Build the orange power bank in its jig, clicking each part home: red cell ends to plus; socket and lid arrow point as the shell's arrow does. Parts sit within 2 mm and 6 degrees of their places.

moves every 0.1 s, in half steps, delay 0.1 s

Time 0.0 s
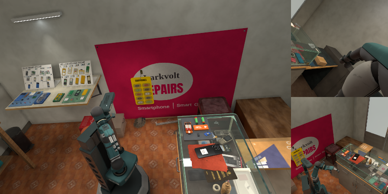C537 R427708414526588460540452422096t515488623i521606624m504606625e387762477

hold
B504500498
B514500494
B528500488
B542499482
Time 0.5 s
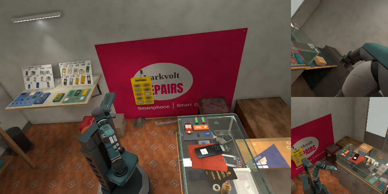C537 R431708411525588459538452421096t515488623i521606624m504606625e391762475

B553499476
B560499474
B564498473
B566498471
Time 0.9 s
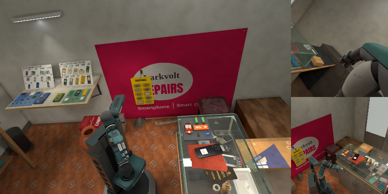C537 R446708395522588457533452418096t515488623i521606624m504606625e411762462

B563498473
B556499477
B547499480
B536499485
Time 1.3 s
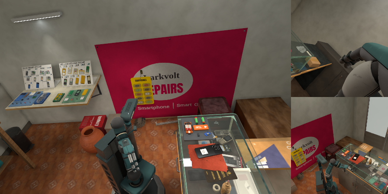C537 R460708379519588456527452416096t515488623i521606624m504606625e430762448

B521500490
hold
hold
hold
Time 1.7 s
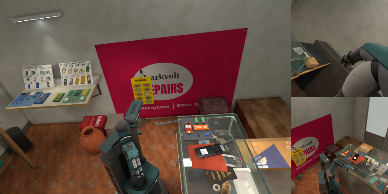C537 R463708375518588456525452416096t515488623i521606624m504606625e434762444

hold
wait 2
R500498500
R500492500e500492500
R500484500e499484502
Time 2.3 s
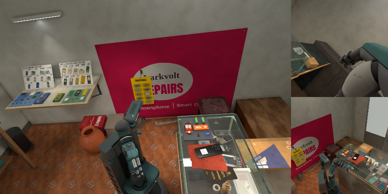C537 R463708375518588456525452416096t515488623i521606624m504606625e434762444

R500478500e498476504
R500472500e499470502
R500464500e499464502
R500458500e500458500
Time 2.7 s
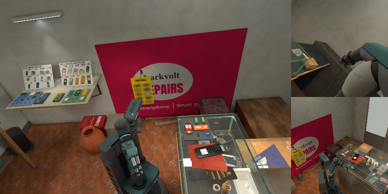C537 R463703375518588456525452416096t515488623i521606624m504606625e434756444

R500452500e503456488
R501446498e511456468
R501446498e512456466
R501452498e508456479
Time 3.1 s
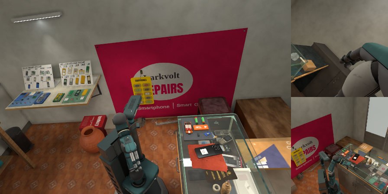C537 R463693375518588456525452416096t515488623i521606624m504606625e436747439

R499456502e502456496
R500458500e498456504
R500456500e499456502
R500456500e500456500
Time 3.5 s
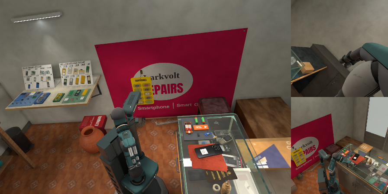C537 R463684375518588456525452416096t515488623i521606624m504606625e436738439

R501458498e497456505
R500456500e500456500
R500454500e504456491
R500454500e503456495
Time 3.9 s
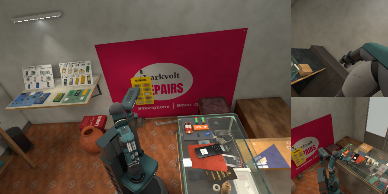C537 R463673375518588456525452416096t515488623i521606624m504606625e436729438

R500458500e497456507
R499458502e496456514
R500456500e502456496
R501454498e503456493
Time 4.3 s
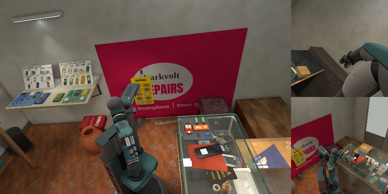C537 R463666375518588456525452416096t515488623i521606624m504606625e436720439

R501456498e499456502
R500458500e497456512
R500454500e503456495
R500454500e503456495
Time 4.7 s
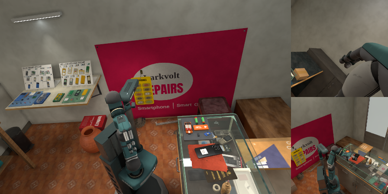C537 R463657375518588456525452416096t515488623i521606624m504606625e436711438

R501456498e498456504
R499456502e500456500
R500456500e501456498
R499458497e498456504
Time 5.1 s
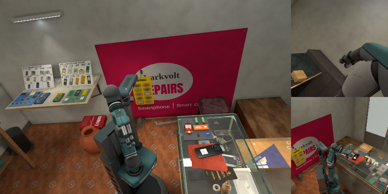C537 R463647375518588456525452416096t515488623i521606624m504606625e436702438

R500456500e500456500
R499456502e498456504
R501456498e500456500
R500456500e501456498
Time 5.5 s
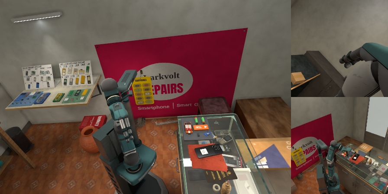C537 R463639375518588456525452416096t515488623i521606624m504606625e436693439

R500454500e502456496
R500456500e497456505
R500456500e500456500
R500456500e498456504
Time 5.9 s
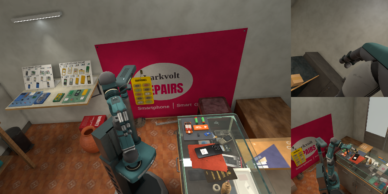C537 R463629375518588456525452416096t515488623i521606624m504606625e436684438

R501456498e501456498
R500456500e498456504
R499456502e501456498
R500458500e497456505
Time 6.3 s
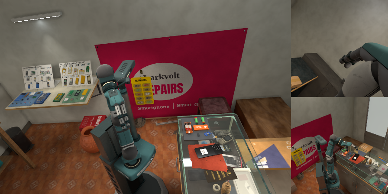C537 R463620375518588456525452416096t515488623i521606624m504606625e436675439

R500458500e497458505
R500460500e494456517
R500464500e488456534
R500472500e488462534
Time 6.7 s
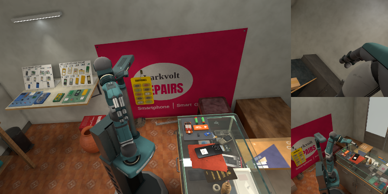C537 R463612375518588456525452416096t515488623i521606624m504606625e435666442

R499480502e493474519
R500488500e498488504
R501494498e501494498
hold
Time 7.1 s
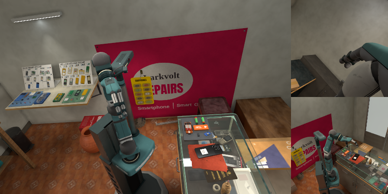C537 R463608375518588456525452416096t515488623i521606624m504606625e434662445

hold
hold
R500498500
R500492500e501492498
R500482500e500484500
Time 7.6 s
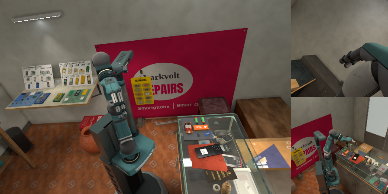C537 R463608375518588456525452416096t515488623i521606624m504606625e434662444

R500472500e499472502
R500464500e499464502
R500456500e502458496
R500448500e507454481
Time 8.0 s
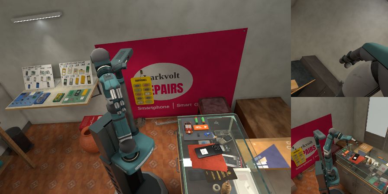C537 R463602375518588456525452416096t515488623i521606624m504606625e434655444

R500444500e513454464
R499448497e511456468
R501454498e505456485
R499456502e502456496
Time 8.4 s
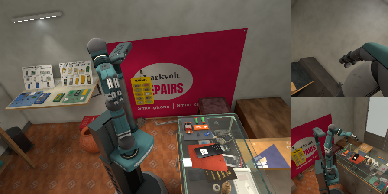C537 R463591374518588456525452416096t515488623i521606624m504606625e436646438

R499458502e497456507
R500456500e499456502
R501454498e503456493
R500454500e500456500
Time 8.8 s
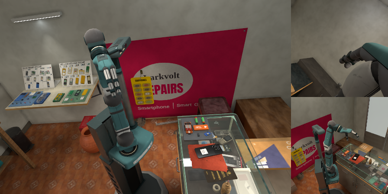C537 R463582375518588456525452416096t515488623i521606624m504606625e436637438

R501456498e500456500
R499456502e497456505
R500454500e502456496
R500456500e497456505
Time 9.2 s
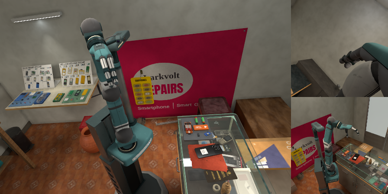C537 R463573375518588456525452416096t515488623i521606624m504606625e436627438

R501456498e500456500
R500458500e497456505
R500456500e500456500
R500456500e500456500
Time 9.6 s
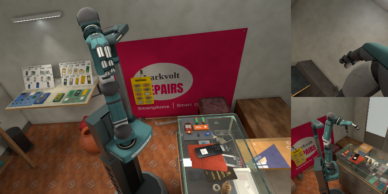C537 R463564375518588456525452416096t515488623i521606624m504606625e436618439

R500456500e501456498
R500458500e498456504
R500456500e500456500
R500456500e499456502
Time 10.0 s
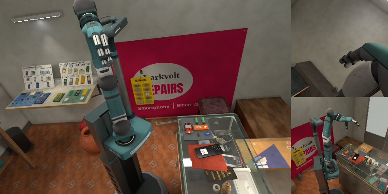C537 R463555375518588456525452416096t515488623i521606624m504606625e436610439

R500456500e499456502
R500456500e500456500
R500456500e498456504
R500462500e491456524
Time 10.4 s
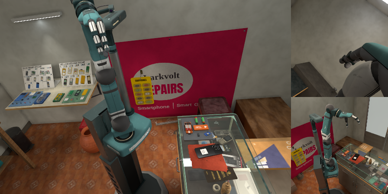C537 R463545375518588456525452416096t515488623i521606624m504606625e436601439

R500470500e485458541
R499480502e491472529
R499490502e498488510
Re501498498
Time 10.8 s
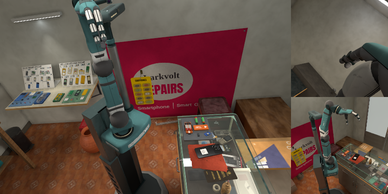C537 R463541375518588456525452416096t515488623i521606624m504606625e434595445

hold
hold
hold
R500498500
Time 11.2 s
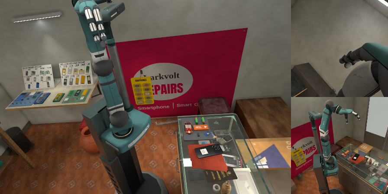C537 R463541375518588456525452416096t515488623i521606624m504606625e434595445

Ri499500500m500490500
Ri497500500m500466493
Ri495500500m501445471
Ri495500500m502449457
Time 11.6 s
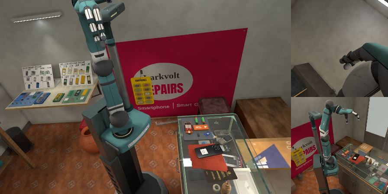C537 R463541375518588456525452416092t515488623i519606624m504584623e434595444

Rm502471460
hold
Rm500498492
Rm500499495
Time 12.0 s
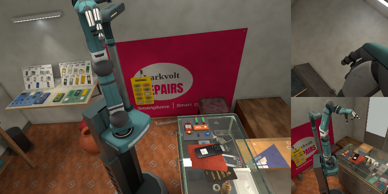C537 R463541375518588456525452416072t515488623i515605624m506544579e434595444

Rm500500496
R505502498500498500500t500508502i500486502
R524508496501492498500t500512502i500483502
R550516493502484496500t500512501i500485501
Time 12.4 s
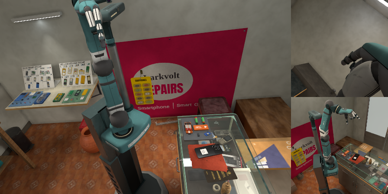C537 R464541375519588456526452416065t515491624i515598625m506544575e434595445

R580528489503476493500t500511500i500489500
R604540490504472491500t500509500i500489500
R622552494504468491500t500510500i500489500
R631560500506468492500t500511500i500496500
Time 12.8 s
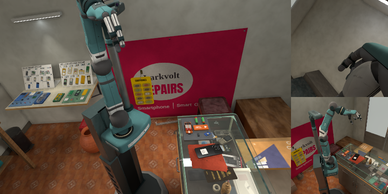C537 R481548373529588462538453420043t515505625i515582626m506544574e430595449

R632566507506468492500t500509500i500496500
R630572515506472492500t500498500
R627578522506472492500t500507499i501487498m500500498
R622582527507474494500t500502500i500499500m500499500
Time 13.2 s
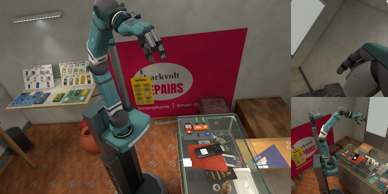C537 R507561374540588473551454428033t515512625i515577626m506544574e426596449

R618588532507476494500m500500501
R613592536507478494500t500502500m500500501
R608594543506478496500
R603596549506478496500
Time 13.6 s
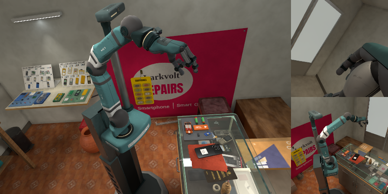C537 R532582381546587485562456436028t515517625i515576626m506544574e425596447

R599600553506480496500
R592604557506480496500
R586606561507482499500
R580608565507482499500
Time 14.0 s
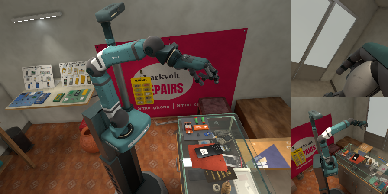C537 R549600390549587493569457442028t515517624i515576626m506544574e427595444

R575610571507482499500
R569612575506482501500
R561612578506482501500
R553614580506482501500
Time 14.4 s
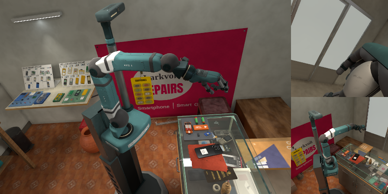C537 R563622404548588503576460449028t515517624i515576626m506544574e431595441

R546616584506484501500
R541614586506484501500
R533614589506484501500
R526616590505484503500
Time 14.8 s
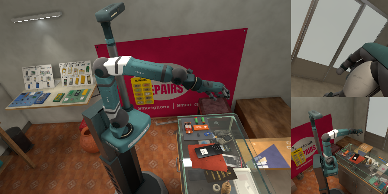C537 R572645420547588512582462457028t515517624i515576626m506544574e439595440

R519616591505484503500
R514614593507484503500
R506614596506484505500
R501614596505484504500
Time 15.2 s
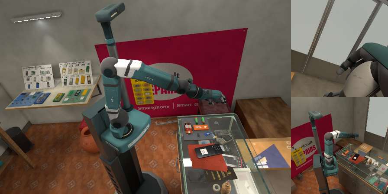C537 R576671441542588521588466466028t515517624i515576626m506544574e449596440

R495614595505484504500
R488612594506484505500
R482612593506484505500
R476612593504484506500
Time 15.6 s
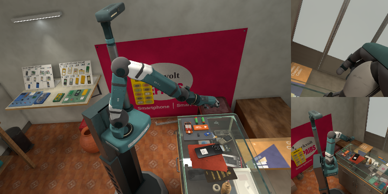C537 R574692457537589527592470474028t515517624i515576626m506544574e462599442

R470612592504484506500
R464612589504484506500
R461612586504484506500
R463610582504484506500
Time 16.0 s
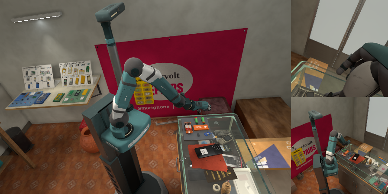C537 R567718477529590534596475485028t515517624i515576626m506544574e476605449

R468608576502486505500
R477600567501486503500
R485580550502490501500
R490554535502494501500
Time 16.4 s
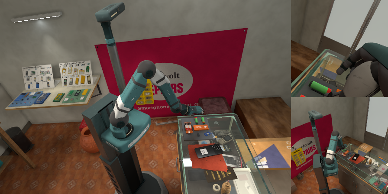C537 R562738490523590537597477494028t515517624i515576626m506544574e490617458

R494526517500496500500
hold
hold
hold
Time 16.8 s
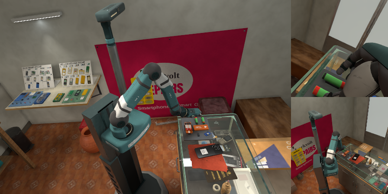C537 R561741492523590537597477495028t515517624i515576626m506544574e492619460

R502516501t500506500i500494500
R505532503
R507546503502502501500i500494500
R508546502t500504500i500494500
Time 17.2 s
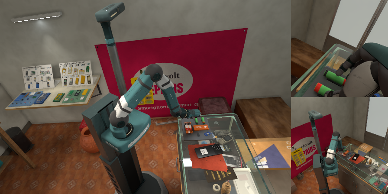C537 R562748493523590538597478495019t516523624i516570626m506543574e496623462

R504538500t500504500i500494500
R503526499t500504500i500494500
R503514499t500505500i500494500
Rt499505500i500494500
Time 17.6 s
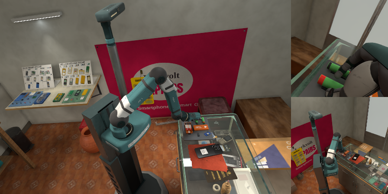C537 R563753493523590538597478494012t516527625i516564626m506543574e500629463

Rt499505500i500493500
Rt499505500i500493500
Rt500503500i501493500
Rt500504499i501495498
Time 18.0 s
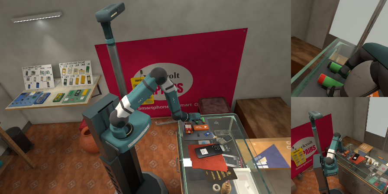C537 R563753493523590538597478494006t515530625i516558627m506543574e500629463

Rt501509497i502491496m500500497
Rt501514495i502487494
Rt501515495m500500497
Ri502487496m500500497
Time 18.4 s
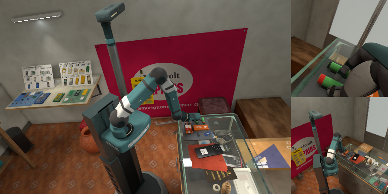C537 R563753493523590538597478494005t515531624i516557625m506544572e500629463

Rm500500497
Rm500500497
hold
Ri502486495m500500497
hold
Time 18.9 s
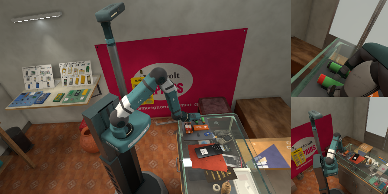C537 R563753493523590538597478494004t515531624i516557626m506544567e500629463

R500498500
R500492500m500500497
R500474500
R500456500496498500500
R497452501478484505500t502514496m500501498
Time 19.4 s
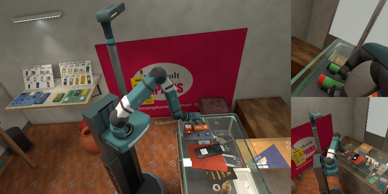C537 R563750493523590538597478494004t515531624i516557626m506544564e497625462

R494458499459470512500
R493472501446458516500
R491488500442450519500
R491496500443444522500
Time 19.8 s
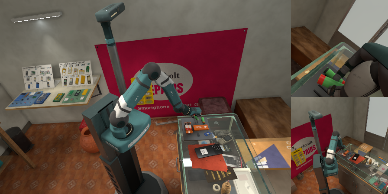C537 R562743492509599514597488522005t515531624i516557626m506545563e490617460

R492498498447442523500
R491498500451438523500
R489500499455436525500
R487502498459434525500
